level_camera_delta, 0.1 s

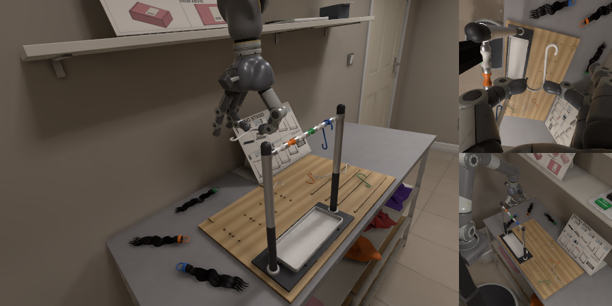R 37 204 558, 0 100 0, -78 0 63, 27, tips 0 -27 158, 30 100 174, 0 23 159, -30 103 173. Base. Camera 588, -5 42 91, 99 12 0

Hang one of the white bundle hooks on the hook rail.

R517476454500522500485t500503498i500500500m500496498r500500500 B500500500
